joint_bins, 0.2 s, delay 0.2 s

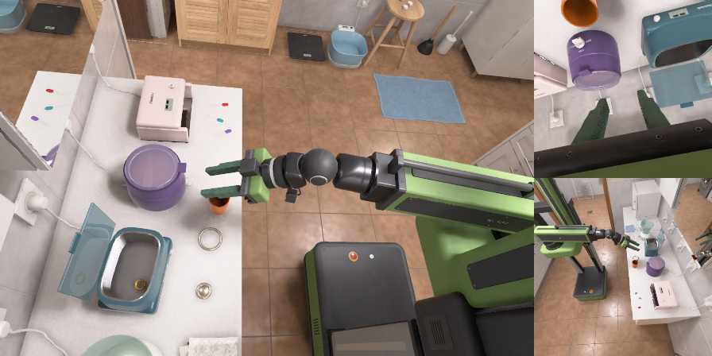R joints -81 18 4 -33 -4, 163 744 233, 10 84 -54, -99 12 0, 47. Torso joints 732. Camera -178 732 901, 47 -16 -87, -4 -99 16

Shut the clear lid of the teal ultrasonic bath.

114 156 101 136 157 37 128
